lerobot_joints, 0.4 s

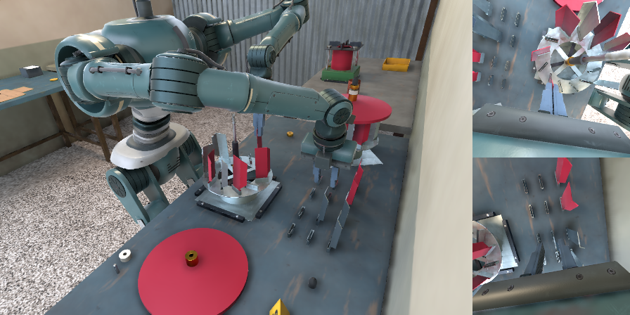R joints 98 10 -115 67 -64 62 -41, 546 -9 139, -1 21 -98, 100 0 -1, 28. L joints 109 37 -111 132 -88 61 7, 322 71 189, 5 -21 -98, -100 -9 -3, 0. Torso joints 406. Base. Camera 663 -596 561, -46 72 -52, 86 51 -6
{"right_j1.pos": 97.6, "right_j2.pos": 10.3, "right_j3.pos": -115.4, "right_j4.pos": 66.8, "right_j5.pos": -63.7, "right_j6.pos": 62.4, "right_j7.pos": -41.5, "right_grip.pos": 26, "left_j1.pos": 108.8, "left_j2.pos": 37.4, "left_j3.pos": -111.2, "left_j4.pos": 131.7, "left_j5.pos": -88.0, "left_j6.pos": 61.2, "left_j7.pos": 6.7, "left_grip.pos": 0, "t1.pos": 405.7, "forward.pos": 0.0, "left.pos": 0.0, "turn_left.pos": 0.0}

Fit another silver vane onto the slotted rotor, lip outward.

{"right_j1.pos": 97.0, "right_j2.pos": 10.2, "right_j3.pos": -115.7, "right_j4.pos": 66.8, "right_j5.pos": -64.3, "right_j6.pos": 61.5, "right_j7.pos": -41.3, "right_grip.pos": 26, "left_j1.pos": 108.8, "left_j2.pos": 37.4, "left_j3.pos": -111.2, "left_j4.pos": 131.7, "left_j5.pos": -88.0, "left_j6.pos": 61.2, "left_j7.pos": 6.7, "left_grip.pos": 0, "t1.pos": 405.7, "forward.pos": -0.2, "left.pos": 0.1, "turn_left.pos": 0.0}
